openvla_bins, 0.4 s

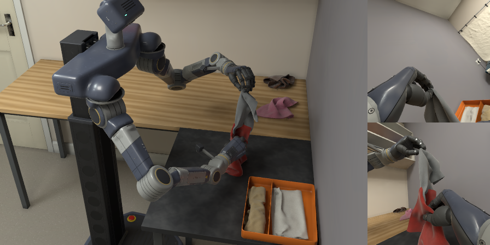R 217 73 1732, 23 -20 95, 72 -62 -31, 0, tips 14 39 126, 22 50 125, 5 49 126, -12 47 122, -28 49 110. L 235 -125 1627, 32 89 -34, -27 42 87, 0, tips 14 -44 122, 20 -57 125, 5 -55 124, -12 -51 121, -28 -53 110. Base. Camera 1129, -1 -84 -54

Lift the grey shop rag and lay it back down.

128 129 129 128 128 128 0 128 128 128 128 128 128 128 128 128 128 128 128 128 128 128 128 128 128 128 128 128 0 128 128 128 128 128 128 128 128 128 128 128 128 128 128 128 128 128 128
